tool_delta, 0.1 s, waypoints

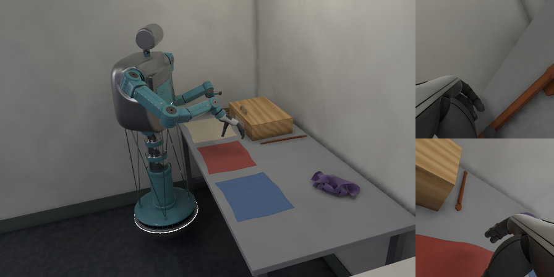R 71 864 1761, 0 100 0, 96 0 -28, 96, tips 15 -12 123, 21 106 124, 4 106 125. L -39 929 2397, 0 100 0, -6 0 -100, 17, tips 17 -24 106, 17 -69 107, 6 -43 74. Base. Camera 963, -4 44 90, 100 8 0

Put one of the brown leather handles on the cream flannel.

L500502520500500500499t500499499i500500500m500500500 B500500500
